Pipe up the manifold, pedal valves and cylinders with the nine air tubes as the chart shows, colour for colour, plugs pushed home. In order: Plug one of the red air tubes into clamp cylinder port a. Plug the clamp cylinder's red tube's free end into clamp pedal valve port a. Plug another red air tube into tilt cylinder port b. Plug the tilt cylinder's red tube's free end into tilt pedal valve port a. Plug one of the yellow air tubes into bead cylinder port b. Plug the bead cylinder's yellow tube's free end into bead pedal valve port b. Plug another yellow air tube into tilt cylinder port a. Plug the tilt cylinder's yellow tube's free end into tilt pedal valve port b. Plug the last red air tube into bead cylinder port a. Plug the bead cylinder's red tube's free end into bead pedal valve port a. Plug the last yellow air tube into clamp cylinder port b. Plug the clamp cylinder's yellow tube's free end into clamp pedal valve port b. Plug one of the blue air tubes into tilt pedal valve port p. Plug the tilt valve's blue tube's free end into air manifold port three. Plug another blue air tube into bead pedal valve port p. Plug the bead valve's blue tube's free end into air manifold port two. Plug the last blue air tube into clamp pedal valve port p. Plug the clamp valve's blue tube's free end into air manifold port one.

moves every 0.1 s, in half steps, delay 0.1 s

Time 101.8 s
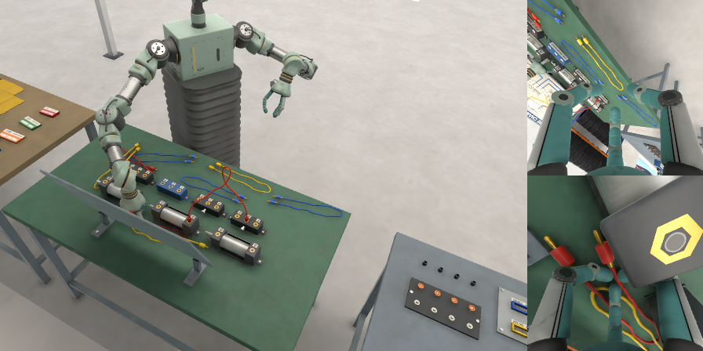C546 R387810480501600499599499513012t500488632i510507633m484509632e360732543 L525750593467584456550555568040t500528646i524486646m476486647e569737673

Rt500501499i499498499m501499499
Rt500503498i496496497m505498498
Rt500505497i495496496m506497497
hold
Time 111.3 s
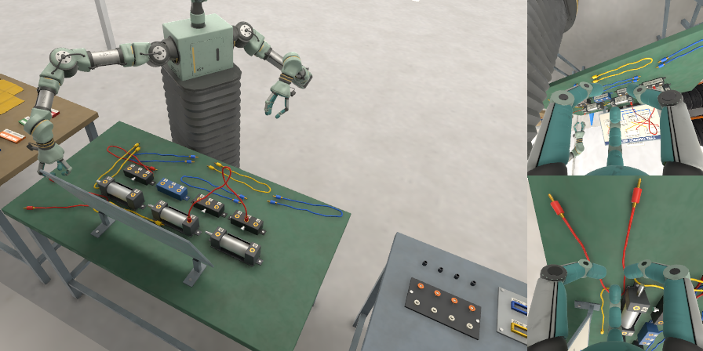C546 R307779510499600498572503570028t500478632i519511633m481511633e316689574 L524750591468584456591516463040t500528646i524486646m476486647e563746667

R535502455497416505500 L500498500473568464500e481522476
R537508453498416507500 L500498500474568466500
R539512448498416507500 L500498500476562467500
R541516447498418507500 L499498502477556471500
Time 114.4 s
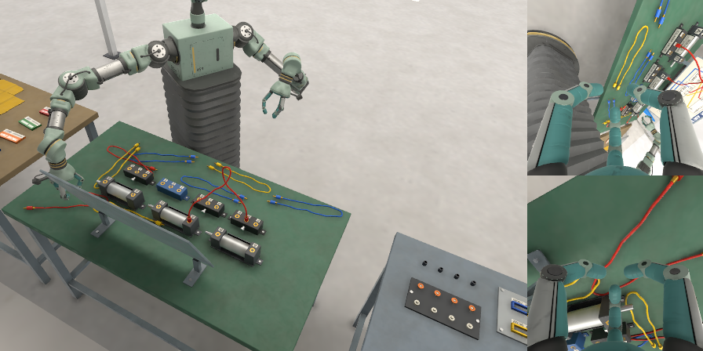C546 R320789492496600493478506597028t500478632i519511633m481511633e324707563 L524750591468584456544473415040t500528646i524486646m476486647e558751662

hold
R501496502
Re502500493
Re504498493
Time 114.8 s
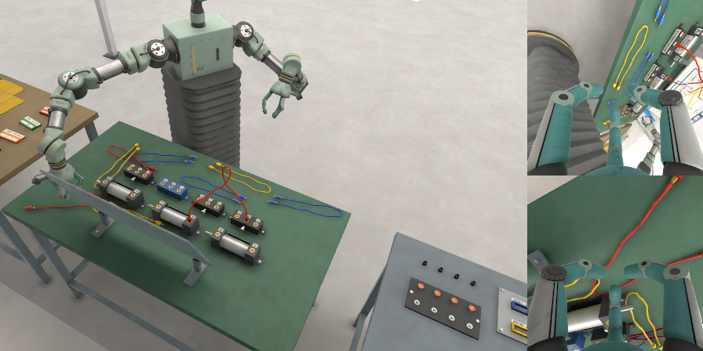C546 R320789492496600493478506597028t500478632i519511633m481511633e324706563 L524750591468584456544473415040t500528646i524486646m476486647e558752662

hold
Re502498493
hold
hold
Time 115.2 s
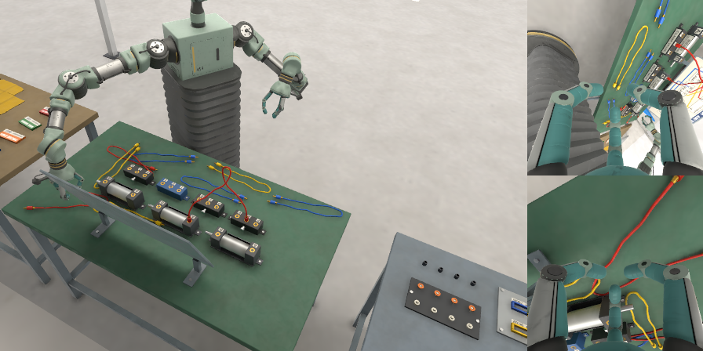C546 R320789492496600493478506597028t500478632i519511633m481511633e325705562 L524750591468584456544473415040t500528646i524486646m476486647e558752662

hold
hold
hold
R497520503500498500500
R492544502500496500500
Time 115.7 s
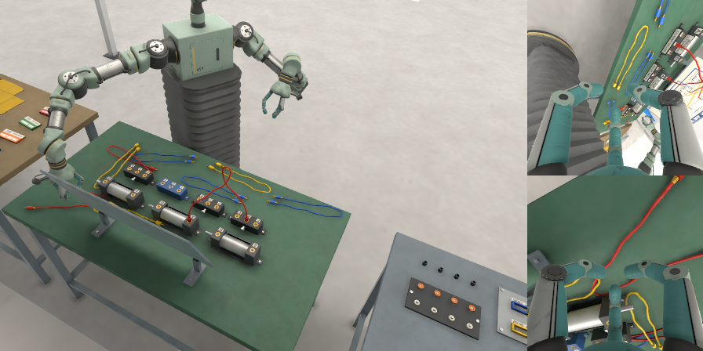C546 R320789492496600493478506597028t500478632i519511633m481511633e325705562 L524750591468584456544473415040t500528646i524486646m476486647e558752662

R488568503500494500500
R488576501
R490572503499496502500
R495564504
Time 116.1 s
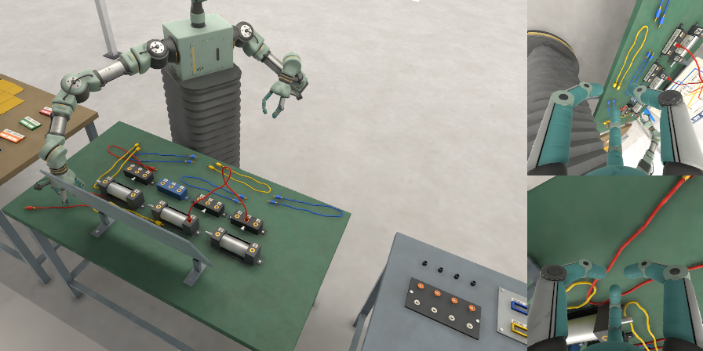C546 R319796492496600493476506597028t500478632i519511633m481511633e327709560 L524750591468584456544473415040t500528646i524486646m476486647e558752662

R497556505
R499548504
R501532504
hold
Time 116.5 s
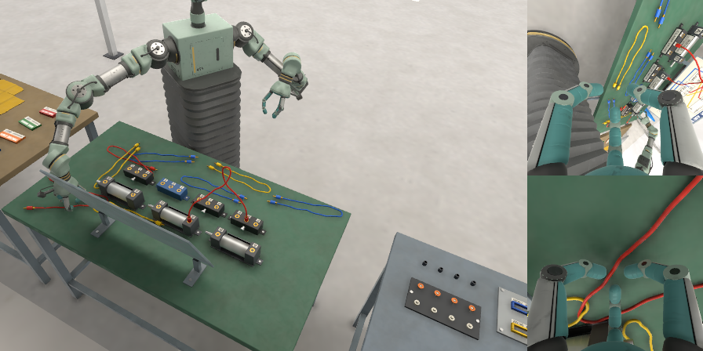C546 R317808492496600493475506597028t500478632i519511633m481511633e331714557 L524750591468584456544473415040t500528646i524486646m476486647e558752662

R501504502
hold
hold
hold
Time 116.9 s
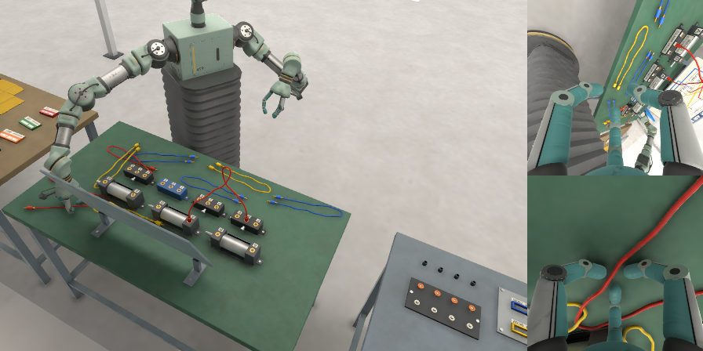C546 R318810492496600493475506597028t500478632i519511633m481511632e332716556 L524750591468584456544473415040t500528646i524486646m476486647e558752662

R501504502500500500500t500505501i496497500m503498501
R501506502t500506501i495497500
Rt500505500m503498501
R501506502t500504499i496497500m503499501
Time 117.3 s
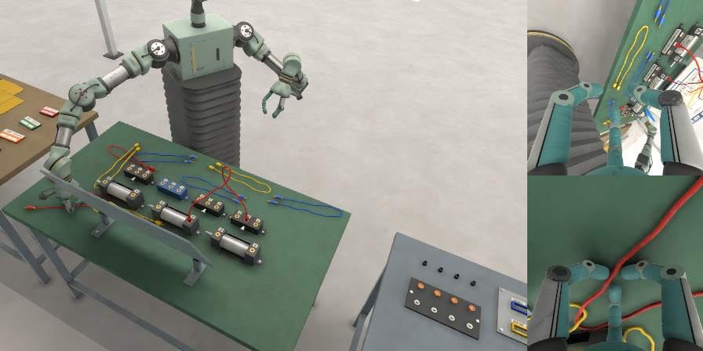C546 R317810492496600493475506597019t500483633i515509632m484509631e332716556 L524750591468584456544473415040t500528646i524486646m476486647e558752662

Rt500504499i496498500m503499501
Rt500504500i496498501m503499502
Rt500503501i496498501m502499502
Rt500504501m502499502
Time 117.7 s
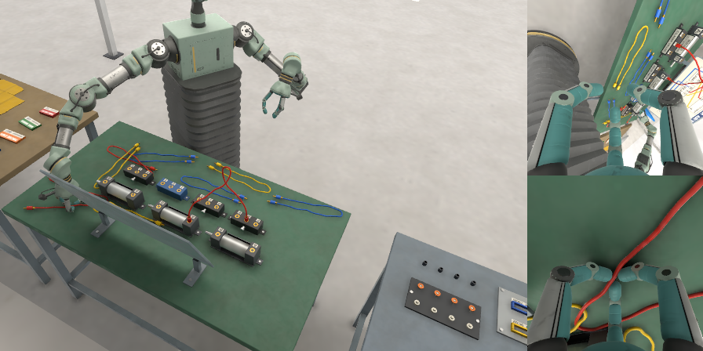C546 R317810492496600493475506597011t500487632i511507632m488507631e333717556 L524750591468584456544473415040t500528646i524486646m476486647e558752662

R503506503t500505500i496497500m503498501
Rt500503500i496497500
Rt500501499i498499499m501499500
Rt500504497i495497497m504498498
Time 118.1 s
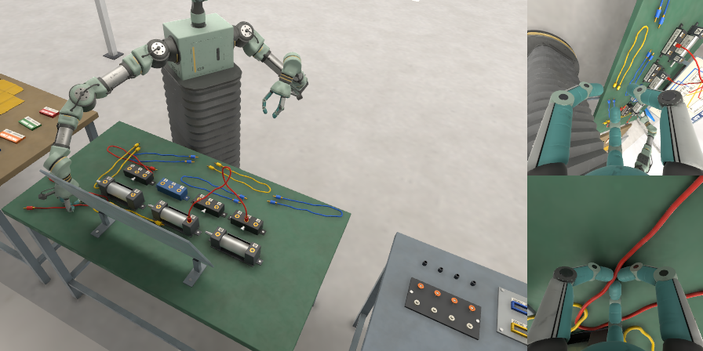C546 R317810492496600493475506597009t500488634i510506633m488507632e332717556 L524750591468584456544473415040t500528646i524486646m476486647e558752662

Rt500506496i493496495m506497496
hold
hold
hold
